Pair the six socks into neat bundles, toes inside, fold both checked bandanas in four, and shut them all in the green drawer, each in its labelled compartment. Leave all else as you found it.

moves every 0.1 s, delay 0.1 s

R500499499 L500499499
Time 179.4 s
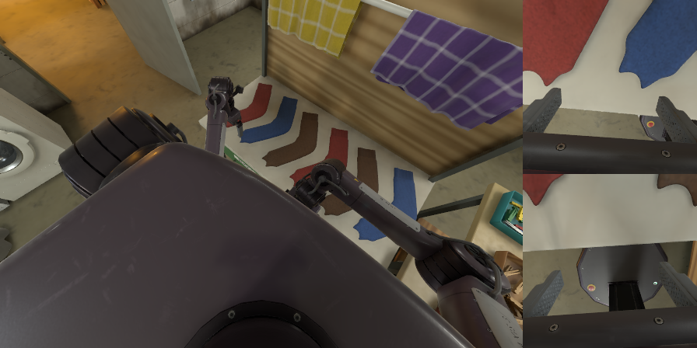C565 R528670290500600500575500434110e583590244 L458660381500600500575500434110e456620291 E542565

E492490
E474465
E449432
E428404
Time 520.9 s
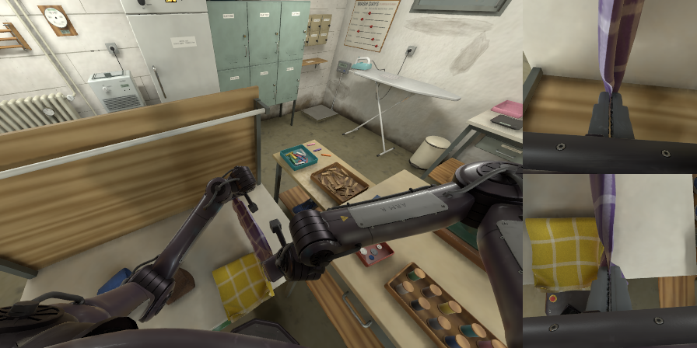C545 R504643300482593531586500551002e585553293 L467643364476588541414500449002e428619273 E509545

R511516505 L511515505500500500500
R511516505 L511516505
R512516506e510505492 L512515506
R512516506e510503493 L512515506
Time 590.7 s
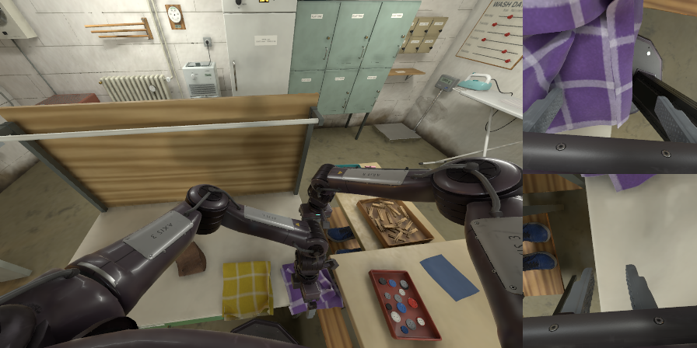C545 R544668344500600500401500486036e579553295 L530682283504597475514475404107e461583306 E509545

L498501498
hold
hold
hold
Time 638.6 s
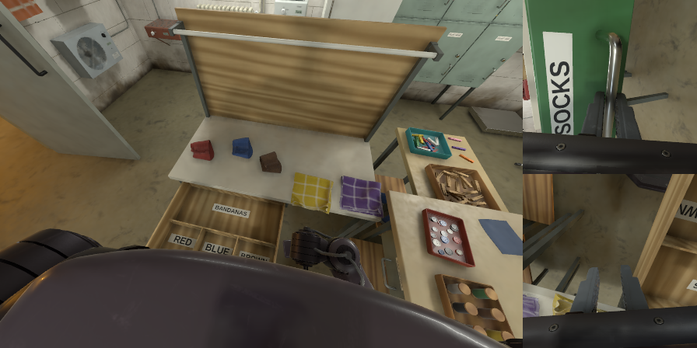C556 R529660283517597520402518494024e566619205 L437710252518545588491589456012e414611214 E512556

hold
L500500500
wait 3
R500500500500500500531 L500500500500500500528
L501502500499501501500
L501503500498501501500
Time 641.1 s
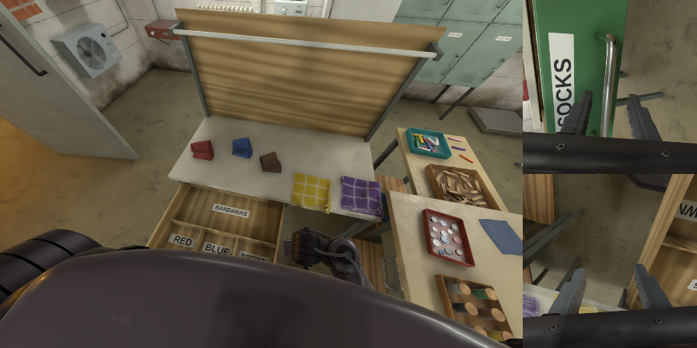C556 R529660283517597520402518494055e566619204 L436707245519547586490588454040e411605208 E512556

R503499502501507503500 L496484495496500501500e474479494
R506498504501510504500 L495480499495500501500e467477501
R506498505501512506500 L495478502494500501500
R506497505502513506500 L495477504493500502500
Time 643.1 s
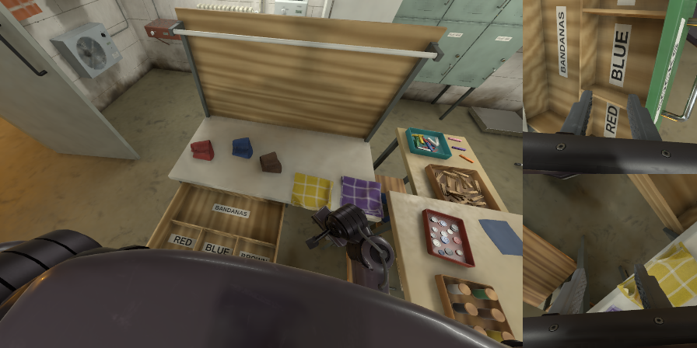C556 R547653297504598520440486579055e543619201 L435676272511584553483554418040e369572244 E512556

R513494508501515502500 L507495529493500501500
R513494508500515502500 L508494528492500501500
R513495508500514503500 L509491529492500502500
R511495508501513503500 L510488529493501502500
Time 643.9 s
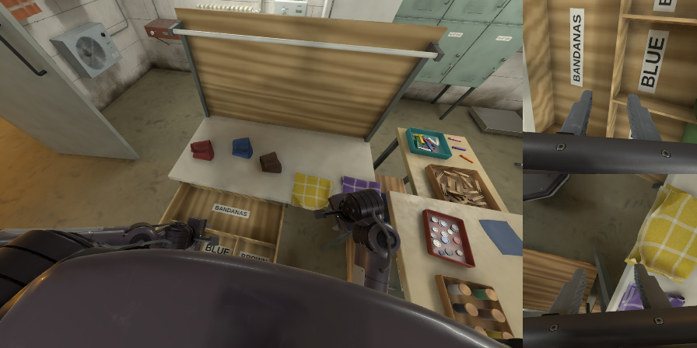C556 R556649305504598519479482596055e539621211 L442668299508594534481535408040e368564260 E512556

R508495507500512502500 L510483526493500502500e513534516
R508496508500513503500 L511482529493500502500e519540521
R510495509500513503500 L513480530493500502500e526542526
R510495509500513502500 L513480529493500502500e528532533
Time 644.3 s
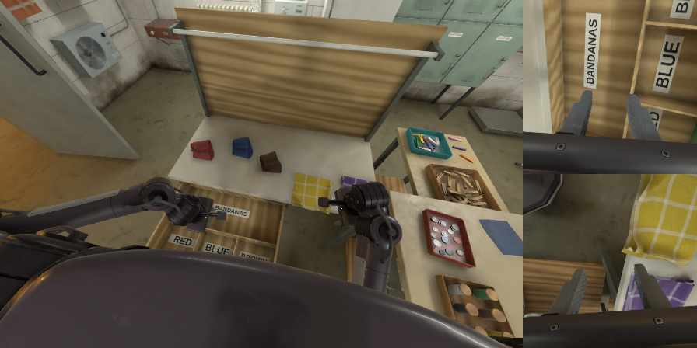C556 R560647309504598518498482598055e539622217 L446660312507596526481527406040e373576266 E512556

R508496507500511502500 L512484524493500502500e523513538
R507497505500509502500 L510487519494501501500e515491539
R505497503500506501500 L507489514496501501500e509483532
R503498501500504501500 L504491510498500501500e506485522
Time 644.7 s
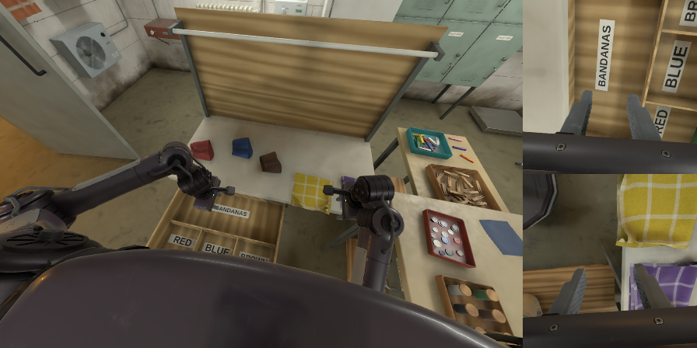C556 R563645312503598517515482597055e540623222 L451653323505599516480517404040e382582281 E512556

R502498500500503501500 L503495505e504491512
R501499499
hold
hold
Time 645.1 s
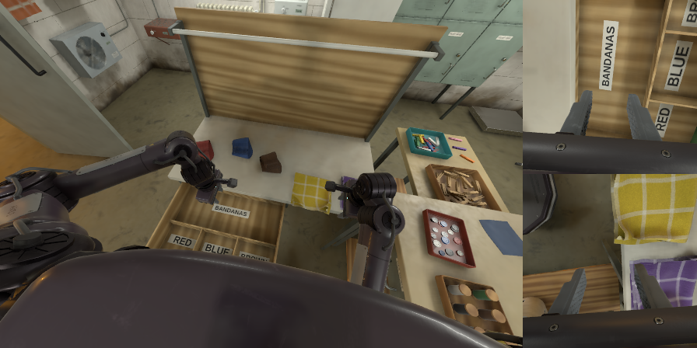C556 R564645313503599517520483596055e541623223 L452651326504599515480515403040e383577287 E512556

hold
B501494499
B504481497
L503498499 B507466494
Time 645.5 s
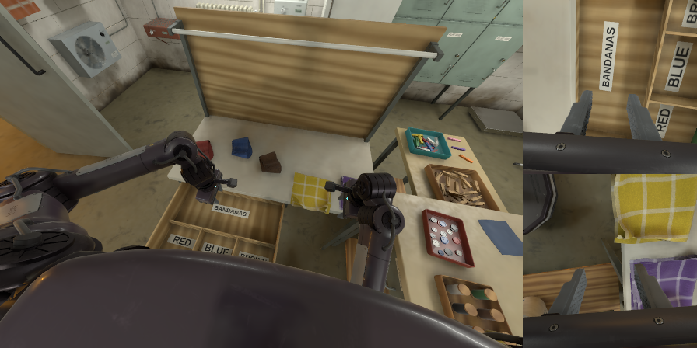C556 R564645313503599517520483597055e542623223 L452651326504599515480515403040e384578287 E512556

B509454492
B510447491
B511446491
B510451492
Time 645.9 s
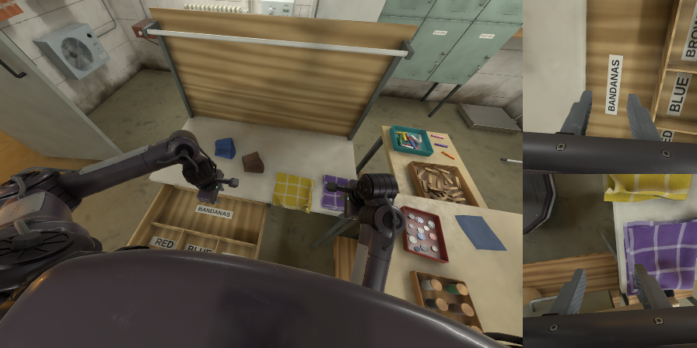C556 R565645313503599517520483596055e537623223 L453651326504599515480515403040e380578287 E512556

B508461494
B505475496
hold
hold
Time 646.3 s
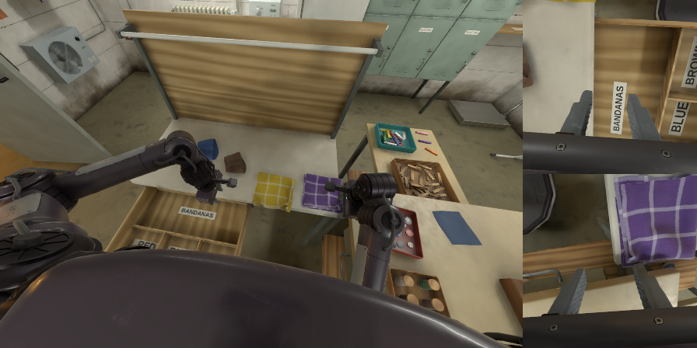C556 R563645313502599517520483596055e538623223 L451650326503599515480515403040e380577286 E512556

hold
hold
hold
hold
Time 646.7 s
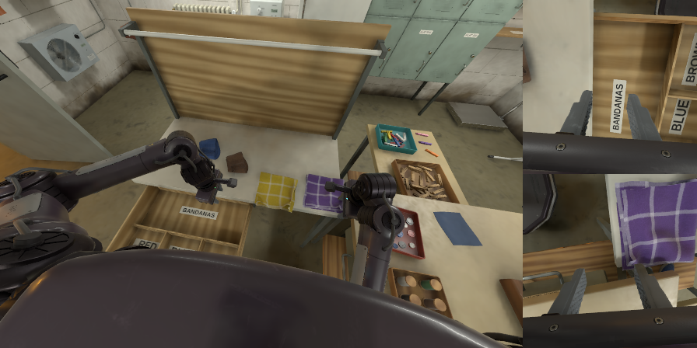C556 R564645313503599517520483597055e542623223 L453651326504599515480515403040e384577287 E512556

hold
hold
hold
hold
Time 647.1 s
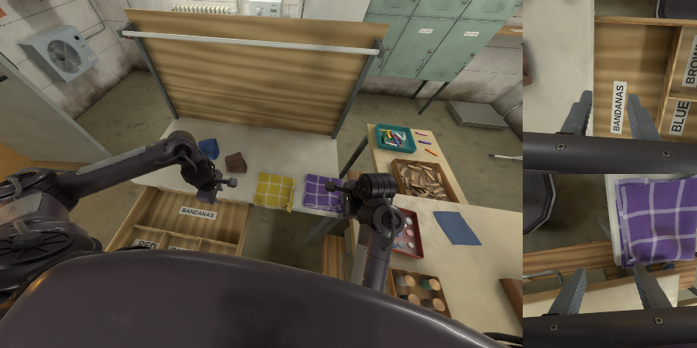C556 R564645313503599517520483597055e540623223 L452651326504599515480515403040e383578287 E512556

hold
R501505499e501505502 L501504499e501506501
R501513499e501514502 L501513499e501514501
R501521499e501520501 L501520499e501521501
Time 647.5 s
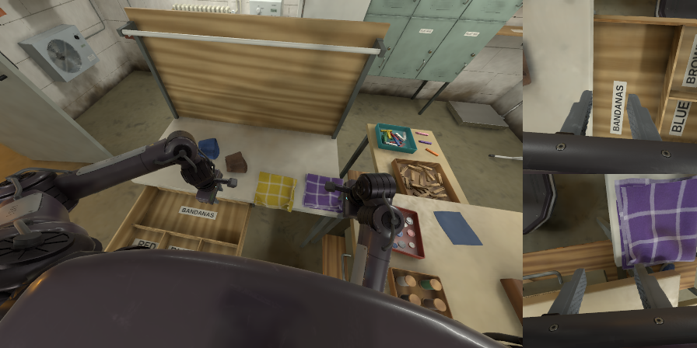C556 R564645313503599517520483597055e541622223 L452651326504599515480515403040e383577287 E512556

R501523499e501521500 L500523499e501523500
R500523499e501521500 L501522499e501522500
R500519499e500521502 L501518499e501520501
R501510499e499516504 L501510499e501515502
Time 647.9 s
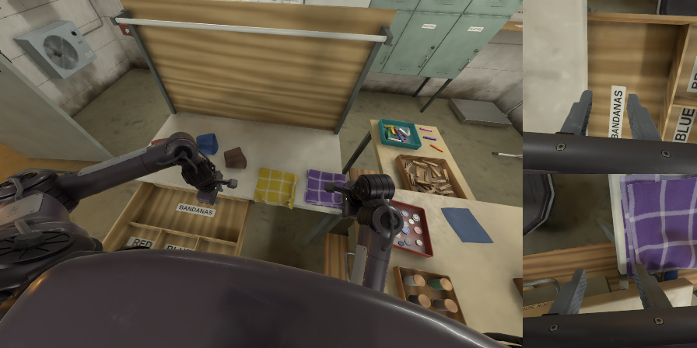C556 R564646313503599517520483597055e541622222 L452652326504599515480515403040e383577287 E512556

R501502499
hold
hold
hold
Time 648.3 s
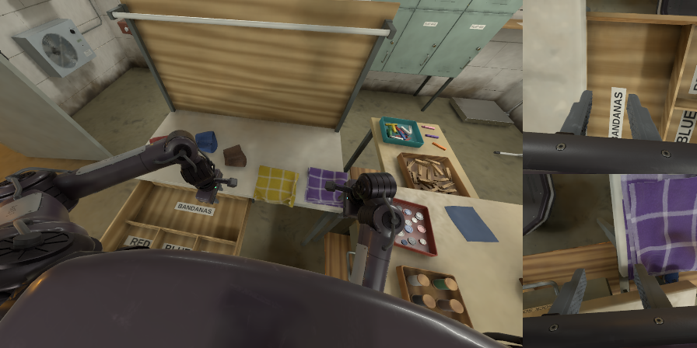C556 R564645313503599517520483596055e541623223 L452651326504599515480515403040e383578287 E512556

hold
R501500503 L505499501500500500515e505500506
R502500507 L510499505e509498513
R503501514499500500500 L517499510499499501500e516498522
R504502520498500501500 L525498514e523496529
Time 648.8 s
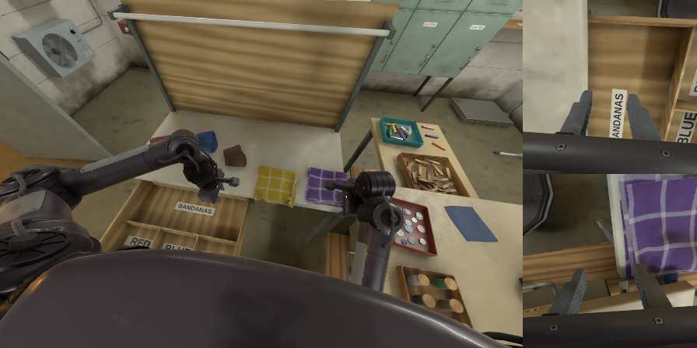C556 R564645315503598517520483596055e541623225 L454651328504599515480515403040e385577290 E512556

R505502527498500501500 L532497517498499501500e529492534
R505502530498500501500 L535498519e534490535
R505501531498499500500 L536498520498499500500e537487533
R504501530498499500500 L536497520498499500500e539483531
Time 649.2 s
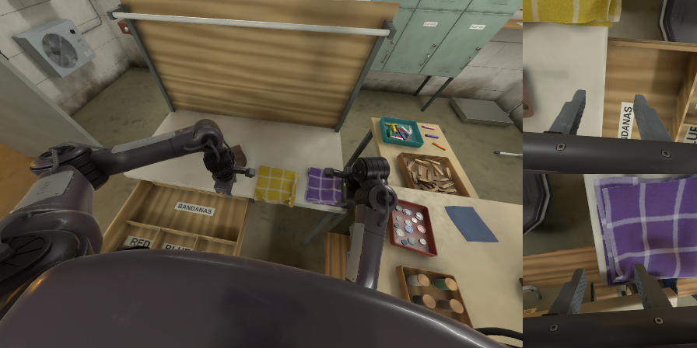C556 R566646326502599513520486597055e545623237 L467650335503599512481512403055e396574303 E512556

R504501530498500500500 L537496520498499501500e541479529
R505502530498500501500 L536497520e542478525
R505502530498500501500 L536498521498500500500e544478521
R505503530498500500500 L535500520498500500500e546481517
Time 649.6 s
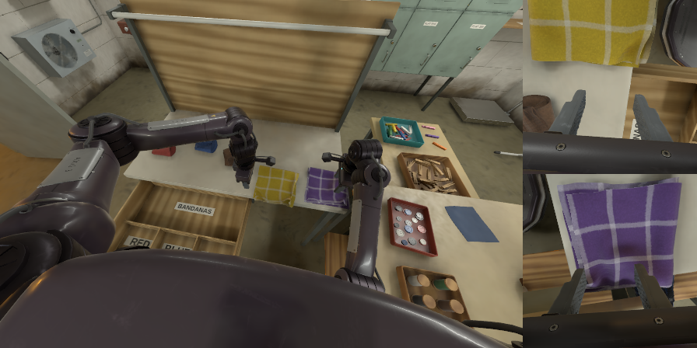C556 R567647340501600509519491598055e549620251 L482649345501600509482509402055e414565316 E512556

R504506528497500500500 L534503521498500501500e548487512
R504508526497501501500 L534505522498500501500e550497507
R504510525498501501500 L534508522498501500500e552503503
R504512524498501500500 L531510521497502500500
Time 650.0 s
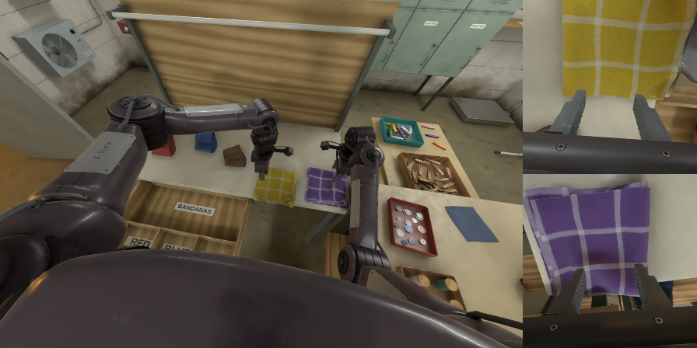C556 R569650353501600504520496598055e554614263 L497651355500600505482505402055e434560321 E512556

R503511520498502500500 L527509519497501500500
R503509516 L523508516498501500500
R501506512499501500500 L516506512
R500503507 L509503507500500500500
